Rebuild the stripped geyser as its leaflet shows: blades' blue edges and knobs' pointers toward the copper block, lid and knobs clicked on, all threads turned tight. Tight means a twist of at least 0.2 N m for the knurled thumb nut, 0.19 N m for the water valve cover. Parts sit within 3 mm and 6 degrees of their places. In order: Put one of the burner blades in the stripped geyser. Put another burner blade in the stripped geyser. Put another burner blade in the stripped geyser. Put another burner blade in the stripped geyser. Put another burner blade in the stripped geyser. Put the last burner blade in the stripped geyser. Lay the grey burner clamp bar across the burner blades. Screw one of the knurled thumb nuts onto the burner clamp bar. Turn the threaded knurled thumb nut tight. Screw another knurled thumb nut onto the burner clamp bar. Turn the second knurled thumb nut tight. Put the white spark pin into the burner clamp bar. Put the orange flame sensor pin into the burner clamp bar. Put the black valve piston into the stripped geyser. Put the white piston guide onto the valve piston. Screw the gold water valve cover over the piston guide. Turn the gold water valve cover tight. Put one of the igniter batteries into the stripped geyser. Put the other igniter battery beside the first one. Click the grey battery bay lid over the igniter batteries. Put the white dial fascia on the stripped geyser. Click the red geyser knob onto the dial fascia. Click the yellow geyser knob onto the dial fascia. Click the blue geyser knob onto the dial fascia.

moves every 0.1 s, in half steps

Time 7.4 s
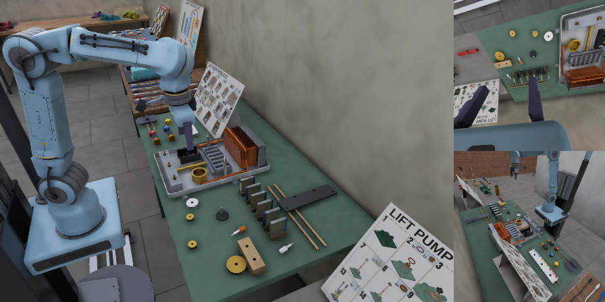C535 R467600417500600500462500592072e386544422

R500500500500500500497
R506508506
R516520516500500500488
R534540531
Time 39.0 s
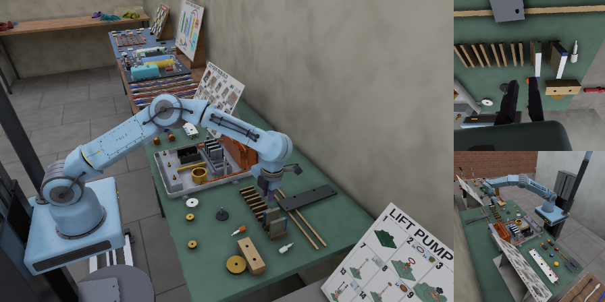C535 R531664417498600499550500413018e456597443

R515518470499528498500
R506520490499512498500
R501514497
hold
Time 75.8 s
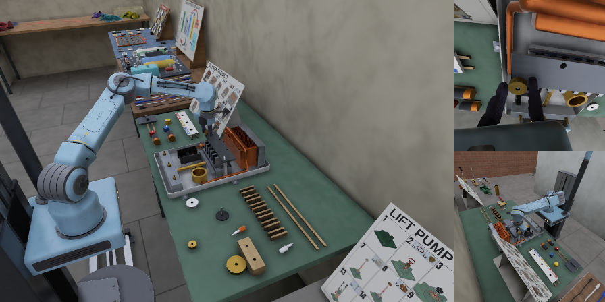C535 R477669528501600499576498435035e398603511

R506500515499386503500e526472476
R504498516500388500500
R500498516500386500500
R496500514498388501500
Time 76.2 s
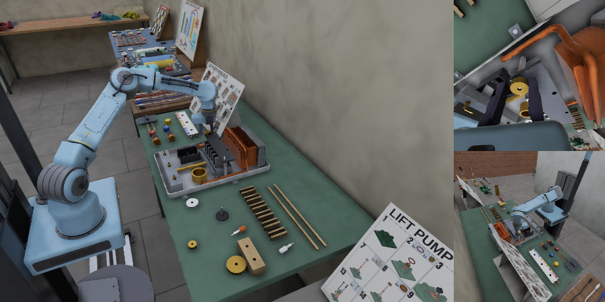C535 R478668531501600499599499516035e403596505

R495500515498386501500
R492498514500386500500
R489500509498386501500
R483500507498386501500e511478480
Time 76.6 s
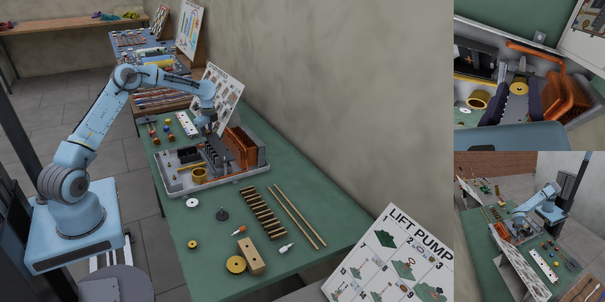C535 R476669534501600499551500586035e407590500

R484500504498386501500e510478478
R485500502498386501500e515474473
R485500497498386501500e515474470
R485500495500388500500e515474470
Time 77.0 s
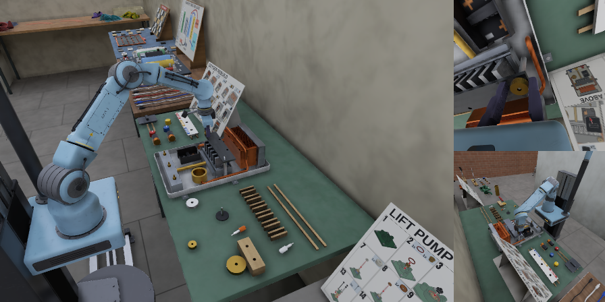C535 R472669534501600499467502594035e410585494

R488500491500386500500e516476468
R490498487498386501500
R492498486498388501500
R494498485498386501500
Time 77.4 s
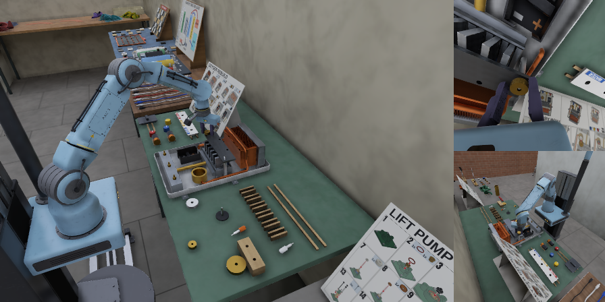C535 R470669532501600499407501536035e414580487

R498500485500384500500
R502500483500386500500
R504500484498388501500
R508500486498386501500e527496471
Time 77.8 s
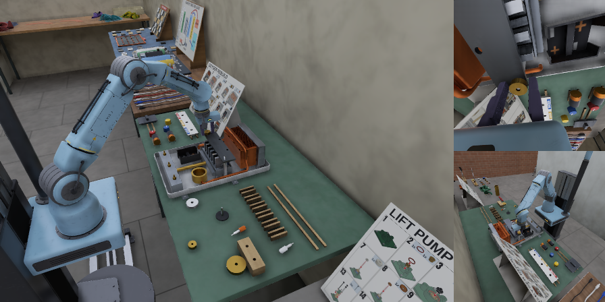C535 R470669529501600499412500452035e420577479

R512500489501390502500e526500473
R511500491501392502500e531504473
R515500494498392501500
R513500499500400500500
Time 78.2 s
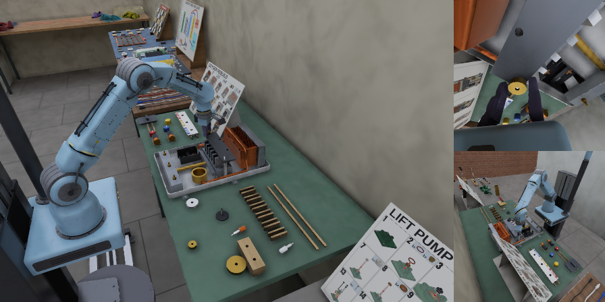C535 R473669527501600499477499403035e427578473

R512500505500410500500
R508500507500436500500
R503500505500470500500
hold
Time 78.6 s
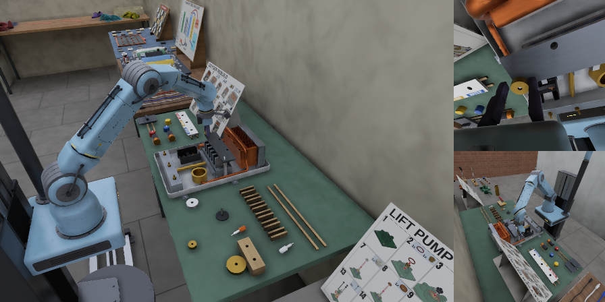C535 R475669528501600499525499403035e431580470

hold
hold
R497500499500534500465
R493500499500570500500
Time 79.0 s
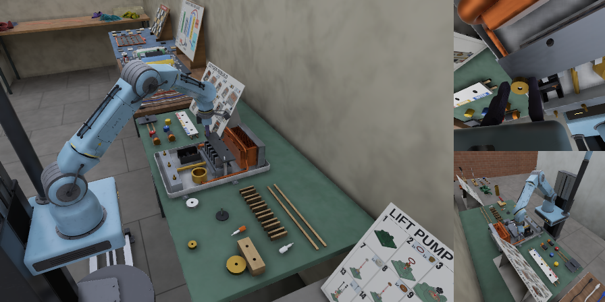C535 R474669528501600499507499400028e430580471

R489500501500592500500
R490500503500602500500
R490500506502610499500
R492500507502612499500e467494530
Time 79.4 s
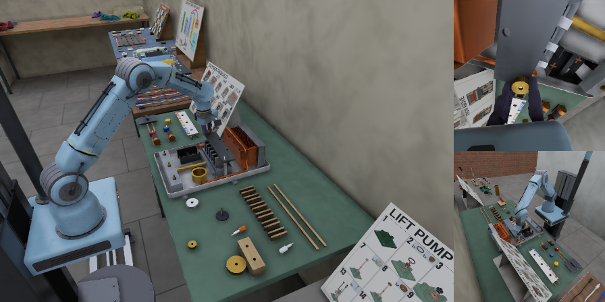C535 R472669529501600499435500424026e425578475

R493502508502612499500e466500533
R496502509502614499500
R499502510500614500500
R500502509499614498500
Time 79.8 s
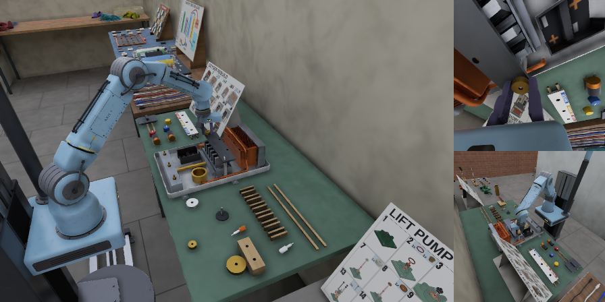C535 R471669531500600499400500500026e418579482

R502502508499612498500
R505502509500614500500
R506502506500614500500
R509502504499614498500e474520535
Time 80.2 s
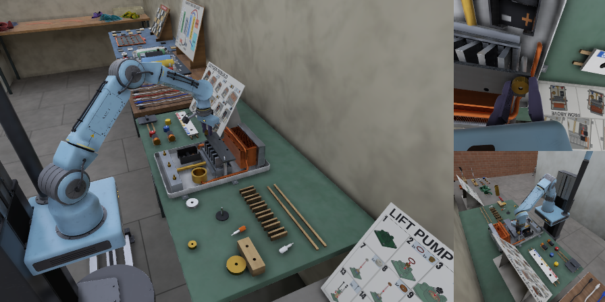C535 R472669533501600499435501576026e413582489

R510502501500614500500e475522537
R511502499500616500500
R510502497500614500500
R510502494500616500500
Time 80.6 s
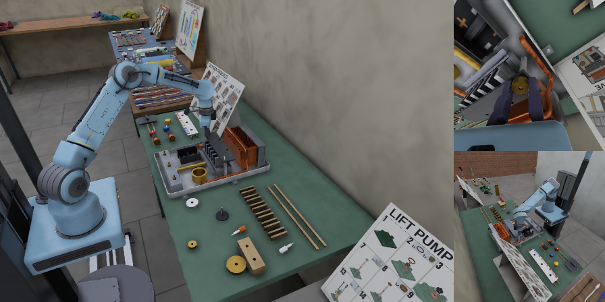C535 R474668534501600499517500599026e408587496

R509502492500614500500
R507502489500612500500
R505502488500614500500
R504502486500614500500e476530530
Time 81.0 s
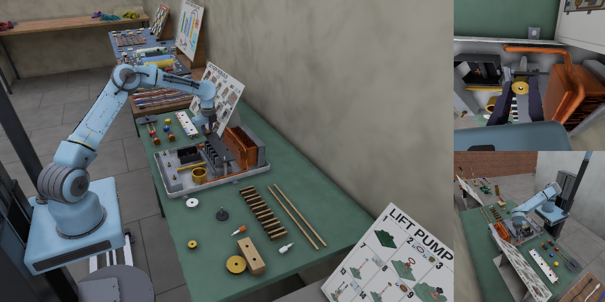C535 R477668533501600499585500552026e405592502

R501502486502612499500
R498504485502614499500
R496504484500616500500
R492504486500614500500
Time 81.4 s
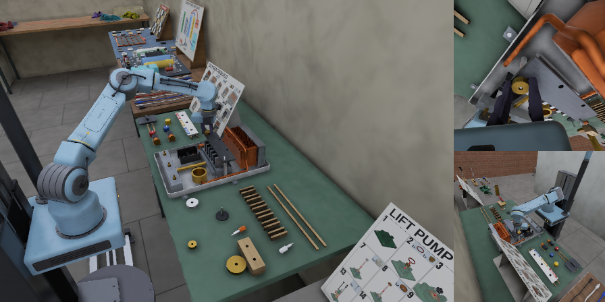C535 R477668530501600500595499468026e400598508

R490504487499612498500
R489504488499614498500e471544530
R488504491500612500500e473548529
R487504494500612500500
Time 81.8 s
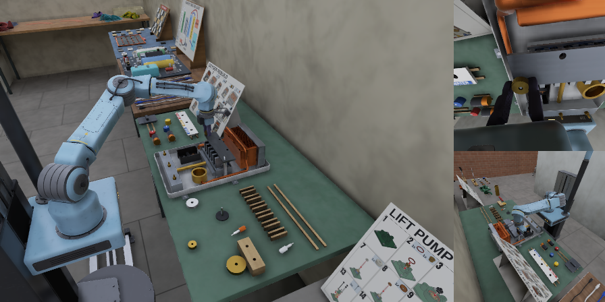C535 R475668528501600499538499407026e395607514

R486504496500602500500
R488504500500584500500
R493504499500552500500
hold
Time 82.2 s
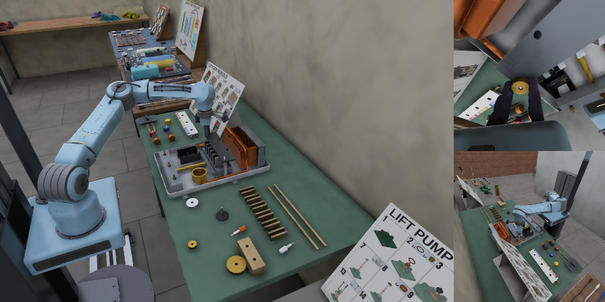C535 R474668528501600499487499401026e392614517

hold
R497504499500500500510
R497504499500500500509
hold
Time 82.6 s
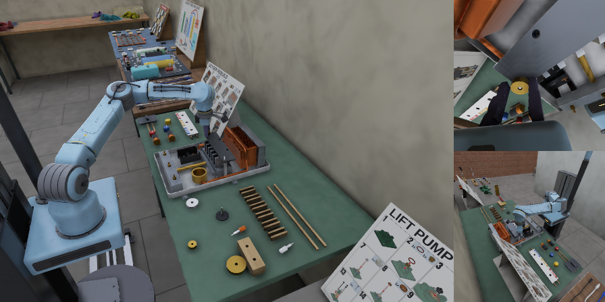C535 R473668528501600499487499401035e392614517

hold
R500502500500496500500
R505502497500468500500
R509500492498436501500
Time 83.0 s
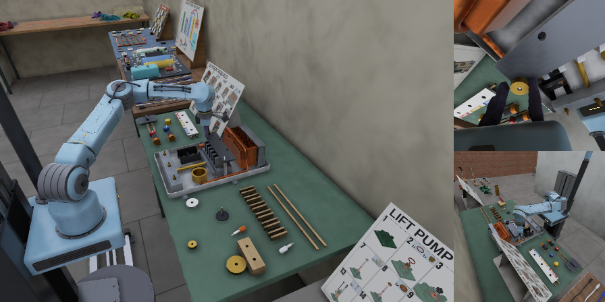C535 R474669527501600499504499400035e392613517

R513500495498412501500
R514498504500396500500
R514498508500386500500e526462476
R512498509498386501500e526468476
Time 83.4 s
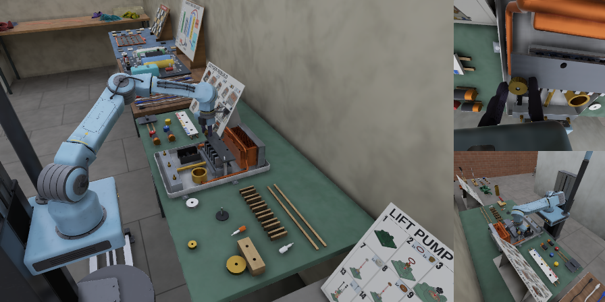C535 R477669528501600499575498434035e397604512

R508500514498388501500e526468476
R506498515501388502500e525468474
R502500515499386503500e525470474
R500500516498388501500
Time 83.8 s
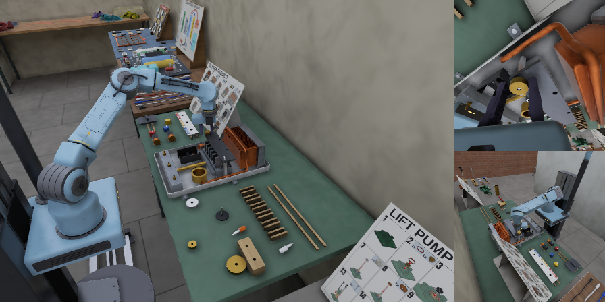C535 R478669531501600499599500513035e402597506

R496498516500388500500
R492498514500386500500
R490500510498388501500
R487500510498388501500
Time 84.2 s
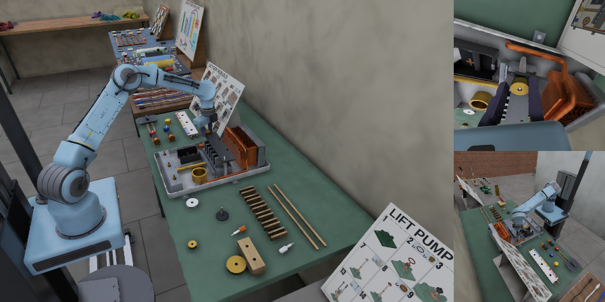C535 R476669534501600499555500584035e406591501

R485500506498386501500
R484498504498386501500e512476477
R487500501500388500500e511478475
R485500497500386500500e514476471
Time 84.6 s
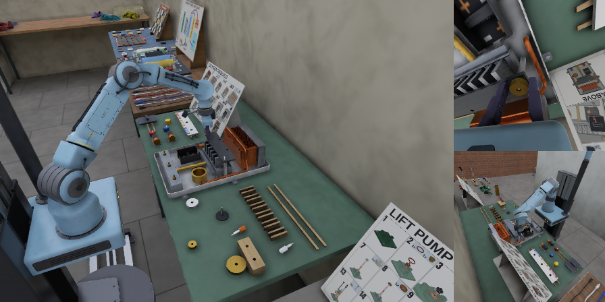C535 R473669535501600499472501596035e409586495

R486498492498386501500e514474469
R487498489498388501500e517476470
R490502487498388501500
R492500486500386500500
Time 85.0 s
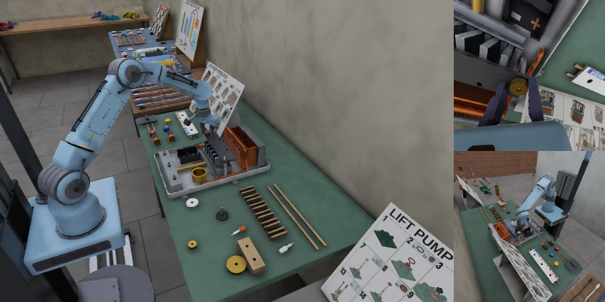C535 R470669532501600499408501540035e413581488

R496500484500388500500
R500498484500386500500
R503500485498388501500
R505500485498390501500
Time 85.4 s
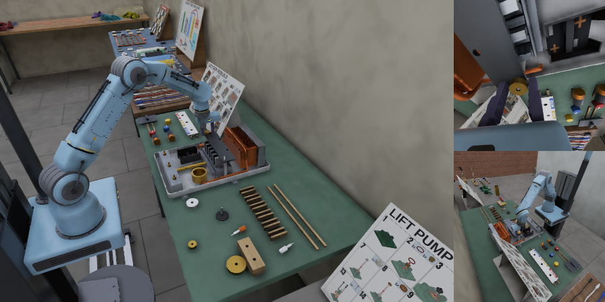C535 R470669529501600499410500456035e419578480

R508500486500388500500
R512498489500392500500e526500473
R514498492498392501500e527504478
R514500497498392501500e530508476
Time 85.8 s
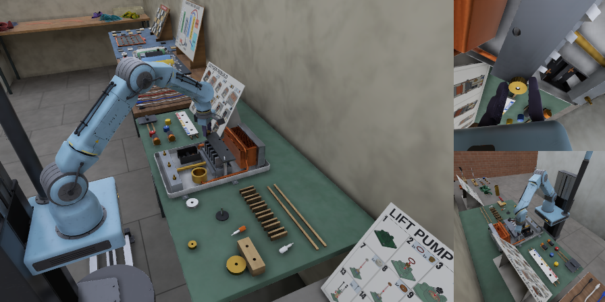C535 R472669527501600499463499407035e426578474

R513502499501402502500e529510479
R512500505501414502500
R507500505500444500500
R502500503500478500500
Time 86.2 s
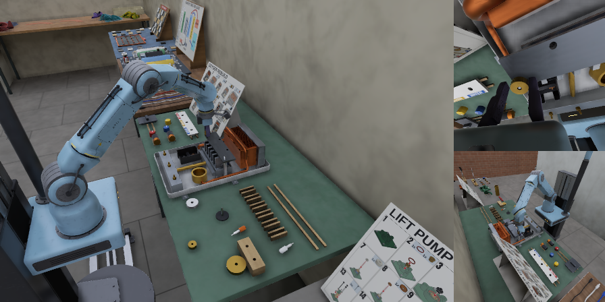C535 R475669528501600499524499403035e431580471

R498500501500496500500
hold
R500500500500502500465
R498500501500524500500
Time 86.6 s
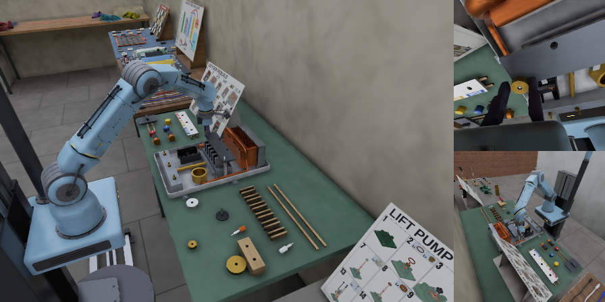C535 R474669528501600499523499403028e431580471

R494500501500556500500
R491500500500584500500
R489500501500600500500
R490500503500608500500
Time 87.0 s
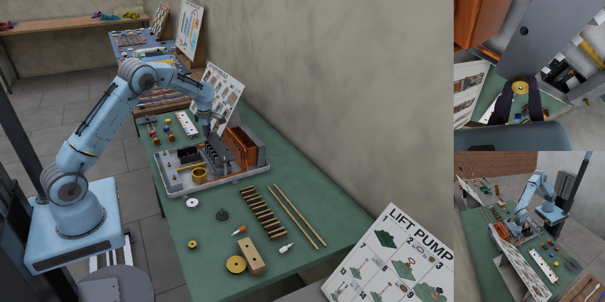C535 R472669528500600499458499409025e427579474

R491500505502612499500
R492500507502614499500
R495502507499616498500e464502534
R498502508499614498500e465506536
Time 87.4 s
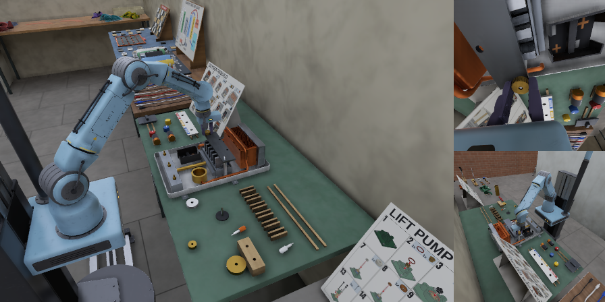C535 R471669530501600499404500472025e420578480

R500502509500612500500
R502502508500614500500
R504502507499614498500
R506502506499614498500
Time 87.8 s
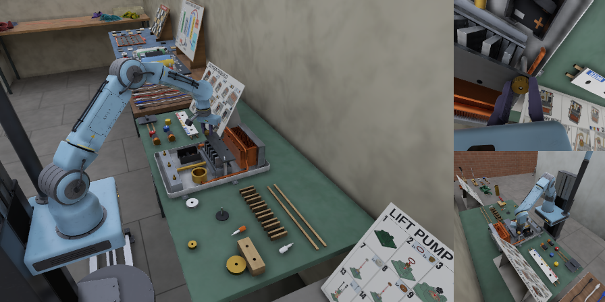C535 R471669533501600499417501555025e415581487

R507502505499616498500
R508502502500614500500e474522535
R509502500500614500500
R510502497500614500500
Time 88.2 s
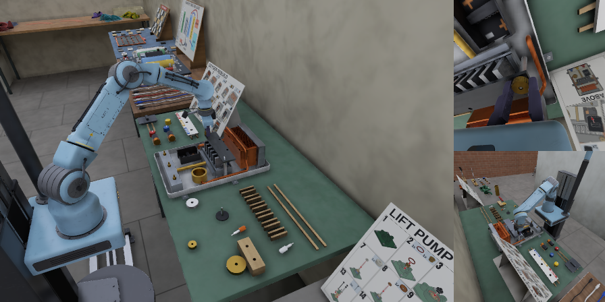C535 R474669534501600500488501599025e410585494

R509502495500614500500
R508502493500614500500
R507502492500616500500
R506502490500614500500e478528531
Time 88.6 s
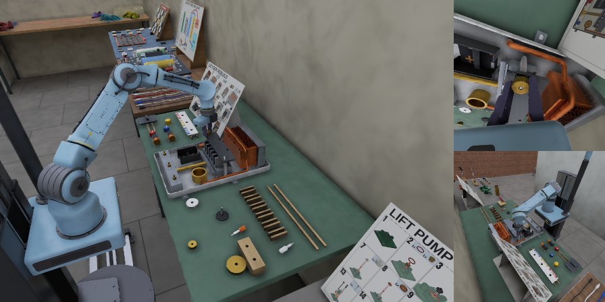C535 R476669533501600499568500574025e406590500

R504502486500614500500e478530531
R502504487500614500500e479530528
R499504487502614499500e476528527
R497504486502614499500e474530527
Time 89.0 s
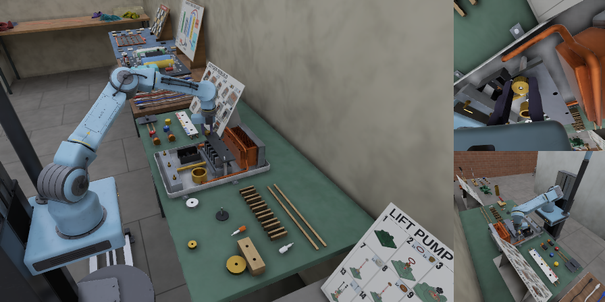C535 R477669531501600499600499496025e402597506

R495504487500612500500
R491504489499614498500
R490504490499614498500
R488504491499614498500
